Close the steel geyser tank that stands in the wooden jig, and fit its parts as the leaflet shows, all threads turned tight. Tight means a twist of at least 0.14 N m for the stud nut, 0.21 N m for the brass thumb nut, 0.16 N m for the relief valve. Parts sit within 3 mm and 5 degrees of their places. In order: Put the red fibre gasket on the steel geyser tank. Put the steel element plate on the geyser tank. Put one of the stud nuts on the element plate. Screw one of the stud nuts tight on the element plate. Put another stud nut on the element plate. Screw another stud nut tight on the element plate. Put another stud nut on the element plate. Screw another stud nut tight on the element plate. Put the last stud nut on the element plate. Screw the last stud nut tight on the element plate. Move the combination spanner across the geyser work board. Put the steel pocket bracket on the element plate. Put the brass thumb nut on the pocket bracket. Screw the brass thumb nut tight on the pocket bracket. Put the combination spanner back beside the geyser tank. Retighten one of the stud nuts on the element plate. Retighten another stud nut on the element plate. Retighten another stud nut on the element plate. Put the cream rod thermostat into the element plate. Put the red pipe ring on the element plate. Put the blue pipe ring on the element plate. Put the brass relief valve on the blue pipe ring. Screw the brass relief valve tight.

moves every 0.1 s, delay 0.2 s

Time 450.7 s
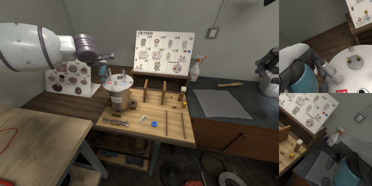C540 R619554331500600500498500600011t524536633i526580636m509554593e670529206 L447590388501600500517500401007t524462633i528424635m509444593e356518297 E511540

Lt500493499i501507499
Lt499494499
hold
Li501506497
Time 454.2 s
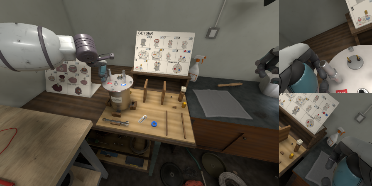C540 R619554331500600500498500600011t524536633i526580636m509554593e670529206 L447590388501600500517500401004t523460634i528427635m509444593e356518297 E511540

Li499499500
Li500500501
Lt501500500i499499500m500501500
Li498498500
Lt501499500
L500500500500499500500t501501500i499497500
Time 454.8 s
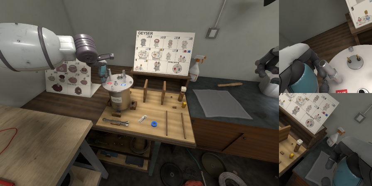C540 R619554331500600500498500600011t524536633i526580636m509554593e670529206 L447590388501600500517500401007t523462633i527424635m509445593e356518297 E511540

L500500500500496500500t501502500i500497500e504496503
L500500500500492501500e506492505
L500499499500489501500
L501499499500489500500t500501500
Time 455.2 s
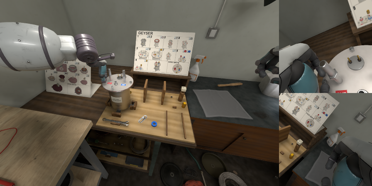C540 R619553331500600500498500600011t524536633i526580636m509554593e670529206 L447590388500600500523500403010t524463633i526420636m509445593e358517298 E511540

L501500500500490500500
L500501500500491501500
L499501500500492501500
L500500500500494500500
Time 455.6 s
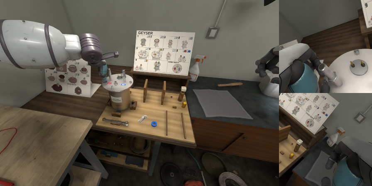C540 R619553331500600500498500600011t524536633i526580636m509554593e670529206 L447590388500600500537500407011t524464633i526420636m509445593e360515301 E511540

hold
hold
hold
L499501500
